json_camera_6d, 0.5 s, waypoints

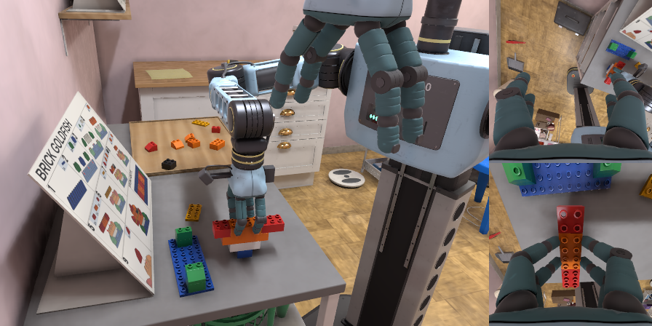R 1 120 723, -4 89 45, -24 -44 86, 25, tips 19 -20 130, 19 21 131, -19 21 131, -19 -21 131. L 91 -50 344, -4 89 45, -61 -38 70, 112, tips 19 66 131, 19 -66 131, -19 -66 131, -19 66 131. Base. Camera 511, 4 -89 -45
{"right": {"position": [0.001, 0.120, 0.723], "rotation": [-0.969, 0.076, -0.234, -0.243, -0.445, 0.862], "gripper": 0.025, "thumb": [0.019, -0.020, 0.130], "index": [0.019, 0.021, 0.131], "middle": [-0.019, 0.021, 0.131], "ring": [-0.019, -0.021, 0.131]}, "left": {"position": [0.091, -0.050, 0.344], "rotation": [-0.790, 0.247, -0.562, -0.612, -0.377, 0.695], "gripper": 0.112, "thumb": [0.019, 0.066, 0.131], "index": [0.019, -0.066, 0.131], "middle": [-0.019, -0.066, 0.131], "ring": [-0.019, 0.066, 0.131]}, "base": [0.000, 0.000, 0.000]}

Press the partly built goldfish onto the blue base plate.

{"right": {"position": [-0.031, 0.094, 0.693], "rotation": [-0.965, -0.146, 0.217, 0.260, -0.432, 0.864], "gripper": 0.010, "thumb": [0.019, -0.001, 0.122], "index": [0.019, -0.009, 0.116], "middle": [-0.019, -0.009, 0.116], "ring": [-0.019, 0.008, 0.117]}, "left": {"position": [0.091, -0.050, 0.344], "rotation": [-0.790, 0.246, -0.562, -0.612, -0.377, 0.695], "gripper": 0.112, "thumb": [0.019, 0.066, 0.131], "index": [0.019, -0.066, 0.131], "middle": [-0.019, -0.066, 0.131], "ring": [-0.019, 0.066, 0.131]}, "base": [0.000, 0.000, 0.000]}
